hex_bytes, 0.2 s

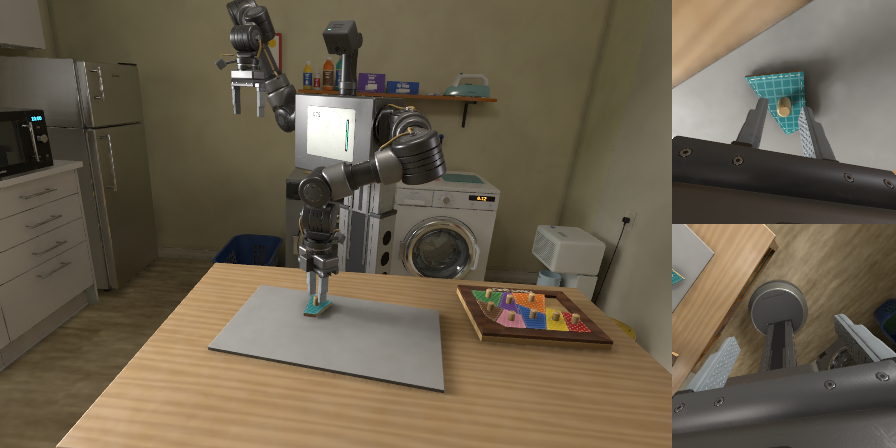R -270 70 1264, 0 100 0, -75 0 66, 110. L -26 493 888, 0 100 0, 61 0 -79, 36. Base. Camera 543, 1 32 95, 100 -5 0

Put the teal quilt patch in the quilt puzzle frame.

800800800800800800000803805873800800800AB3800800800
